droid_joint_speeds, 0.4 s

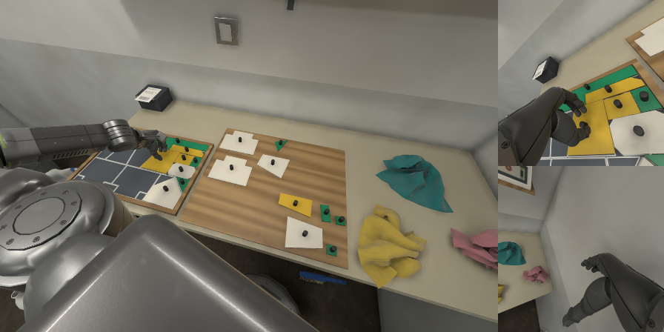R joints 159 58 -103 75 -95 115 -145, 347 -463 623, 0 0 -100, 87 -50 0, 96, tips 15 -12 123, 21 106 124, 4 106 125, -13 107 122, -28 104 102. L joints 85 109 -117 110 39 -36 67, 280 590 51, 2 1 -100, -83 -56 -2, 25, tips 15 -26 124, 24 -67 125, 7 -67 125, -10 -42 60, -21 -39 55. Torso joints 366. Base. Head 33 52. Camera 53 42 601, 51 33 -79, 55 -84 0

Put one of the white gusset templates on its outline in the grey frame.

[0.00, -0.01, 0.00, -0.01, 0.00, 0.00, -0.01, 0.00, 0.000, 0.000, 0.000, 0.000, 0.000, 0.000, 0.000, 0.000, 0.000, 0.000, 0.000, 0.000, 0.000, 0.000, 0.000, 0.03, -0.34, 0.07, 0.25, 0.02, -0.10, -0.19, 0.73, 0.000, 0.000, 0.000, 0.000, 0.000, 0.000, 0.000, 0.000, 0.000, 0.000, 0.002, 0.008, -0.001, 0.000, 0.003, -0.003, 0.000, 0.000, 0.000, 0.00, 0.00]
